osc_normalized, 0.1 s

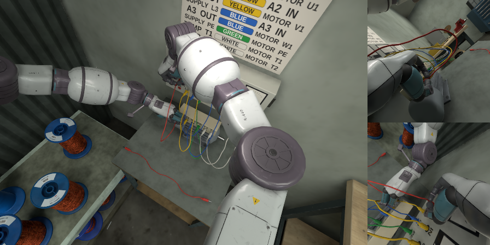R 841 145 291, 25 -41 -88, 1 91 -42, 0, tips 25 46 132, 28 67 134, 9 54 90. L 755 84 134, 25 -56 -79, 1 82 -57, 0, tips 25 -46 132, 28 -67 135, 8 -55 91. Base. Camera 336 -116 879, 49 20 -85, 49 -87 8

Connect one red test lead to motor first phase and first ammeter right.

[0.016, -0.001, -0.006, 0.000, 0.000, 0.000, 1.00, 0.000, 0.000, 0.000, 0.000, 0.000, 0.000, 0.000, 0.001, -0.015, 0.018, 0.001, 0.000, 0.000, 0.000, 0.000, 1.00, -0.004, 0.012, 0.009, -0.005, -0.012, 0.009, 0.003, -0.003, -0.008, 0.000, 0.000, 0.000]
